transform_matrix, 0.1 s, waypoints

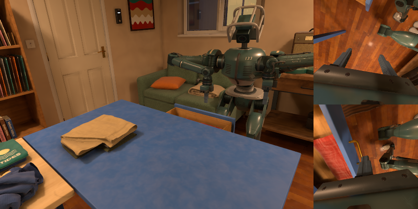R 314 -141 790, 4 -1 -100, -100 5 -4, 0. L 350 232 884, 0 1 -100, -99 -15 0, 80. Base. Camera 1533 423 1311, -71 -59 -37, -62 78 -6
right matrix: -0.052 -0.998 0.039 0.314 -0.999 0.052 -0.005 -0.141 0.003 -0.039 -0.999 0.790; gripper: 0.000
left matrix: 0.152 -0.988 0.003 0.350 -0.988 -0.152 0.010 0.232 -0.009 -0.004 -1.000 0.884; gripper: 0.080
base: 0.000 0.000 0.000

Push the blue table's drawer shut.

right matrix: -0.052 -0.998 0.034 0.311 -0.999 0.051 -0.006 -0.135 0.005 -0.034 -0.999 0.768
left matrix: 0.151 -0.988 0.003 0.350 -0.988 -0.151 0.010 0.232 -0.010 -0.004 -1.000 0.883
base: -0.001 0.000 0.000
